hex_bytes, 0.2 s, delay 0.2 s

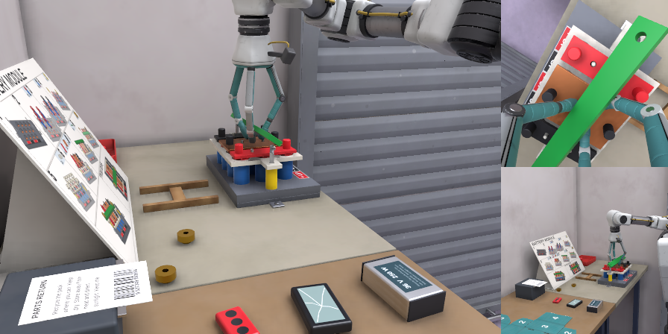R 6 216 861, 0 100 9, -94 3 -34, 18, tips 0 -15 200, 13 8 199, -13 8 199. Base. Camera 320, 0 31 95, 100 1 0

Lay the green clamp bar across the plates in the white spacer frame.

8057FC8137EC7D87E7E6E800800800800800800800800800800800800
